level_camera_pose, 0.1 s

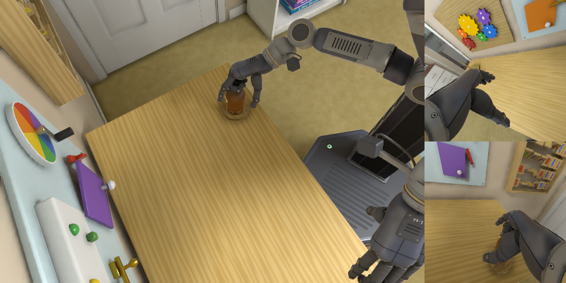R 19 779 475, -25 86 -45, -97 -22 12, 53, tips 15 0 124, 15 93 126, 6 43 74, -9 39 67, -21 39 60. L 227 608 75, -8 100 2, 38 1 92, 96, tips 15 12 123, 21 -106 124, 4 -106 125, -13 -107 122, -28 -104 102. Camera 898, -6 91 41, 100 6 0
R505695369475586455403478512053t500500500i500500500m500500500r500500500l500500500 L557652269492600502538501592096t500500500i500500500m500500500r500500500l500500500

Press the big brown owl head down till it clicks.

R505688374480586453402484512055t500499500i500501500r499501500
